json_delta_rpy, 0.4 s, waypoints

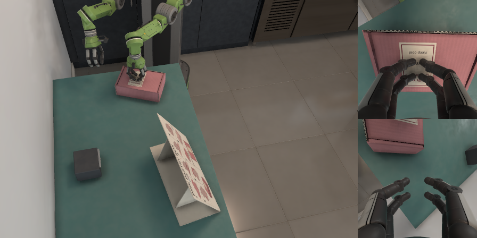R 617 -224 150, 44 20 -88, 90 -7 43, 29, tips 18 -23 146, 18 23 147, -18 23 146, -18 -24 146. L 615 -9 91, 1 0 -100, 4 100 0, 6, tips 18 11 146, 18 -10 146, -18 -10 146, -18 10 146. Base. Camera 1854 357 1428, -60 -6 -80, -15 99 4

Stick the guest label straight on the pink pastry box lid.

{"right": {"position": {"x": 0.5, "y": 0.1, "z": -0.1}, "rotation": {"roll": 0.0, "pitch": -0.6, "yaw": 0.4}, "grip": 0.24, "thumb": {"thumb_x": 0.3, "thumb_y": 0.2, "thumb_z": 0.6}, "index": {"index_x": 0.0, "index_y": 0.0, "index_z": 0.3}, "middle": {"middle_x": 0.0, "middle_y": -0.2, "middle_z": 0.0}, "ring": {"ring_x": 0.0, "ring_y": 0.3, "ring_z": -0.1}}, "left": {"position": {"x": -0.2, "y": -0.1, "z": 16.4}, "rotation": {"roll": -0.1, "pitch": 0.1, "yaw": 0.0}, "grip": 0.08, "thumb": {"thumb_x": 0.0, "thumb_y": 1.1, "thumb_z": -0.1}, "index": {"index_x": 0.0, "index_y": -2.9, "index_z": 1.0}, "middle": {"middle_x": 0.0, "middle_y": -3.1, "middle_z": 1.0}, "ring": {"ring_x": 0.0, "ring_y": 2.5, "ring_z": 0.9}}, "base": {"forward": 0.1, "left": -0.4, "turn_left": 0.0}}
